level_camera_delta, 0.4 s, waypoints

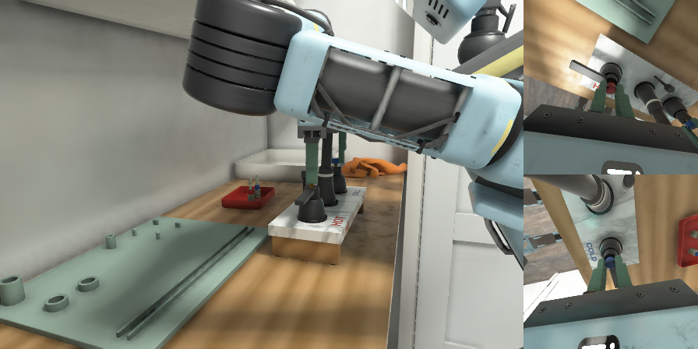R 166 144 829, 1 100 0, -92 1 39, 17. L 86 142 642, -1 100 0, 15 0 99, 16. Base. Camera 287, -1 21 98, 100 3 0

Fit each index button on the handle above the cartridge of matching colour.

R500506500499501501483 L500506500500500500484 B500500500
